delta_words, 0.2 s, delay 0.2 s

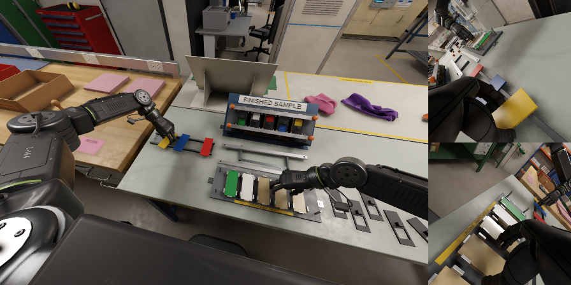R 241 508 175, -1 100 0, -98 -1 22, 49, tips 12 8 105, 20 69 105, 5 70 106, -8 35 49, -18 33 46. L -218 526 429, 0 100 0, -88 0 48, 35, tips 12 -15 104, 20 -63 106, 6 -62 105, -8 -34 53, -18 -33 48. Base. Camera 1425, 0 79 61, 100 0 0

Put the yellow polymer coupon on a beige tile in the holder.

R right 88 up 35 near 7 ccw 1 open 1t501500500i500501500m500501500r500499505l500499502 L right 13 up 22 near 3 tipaway 0 close 15t501484497i499508498m499508498r500500498l500500497 B500500500
